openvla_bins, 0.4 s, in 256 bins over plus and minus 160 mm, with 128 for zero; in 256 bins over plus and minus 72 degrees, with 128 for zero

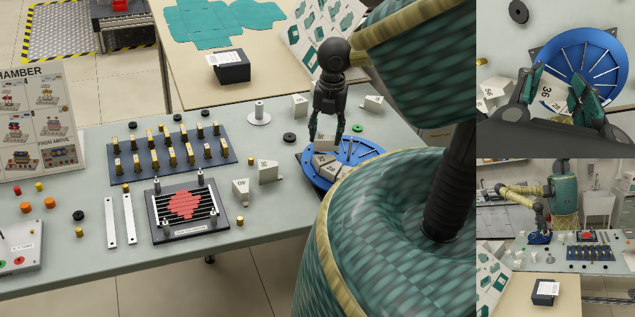R 235 -67 1301, 2 77 63, 97 15 -21, 52. Base. Camera 899, -1 -77 -64

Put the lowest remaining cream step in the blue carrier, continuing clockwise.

129 149 145 128 128 128 96 128 128 128
